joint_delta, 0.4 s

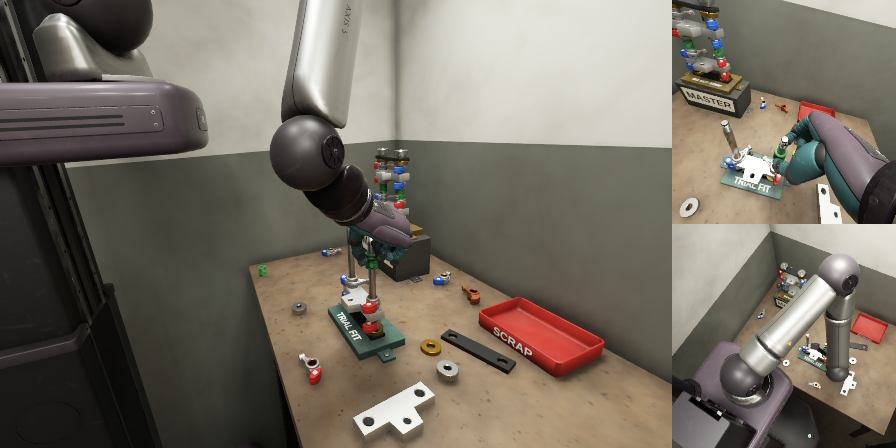R joints 20 68 -24 123 -60 -67 44, 374 -105 166, 3 43 -90, 100 -9 -1, 7, tips 15 32 124, 15 62 125, 6 45 63, -10 43 56, -22 42 51. Torso joints 902. Base. Camera 165 -512 372, 33 89 -30, 93 -36 -6

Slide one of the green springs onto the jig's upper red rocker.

R513595527438547489467493t501511497i502490497m500500501r500499500l500500500 T499
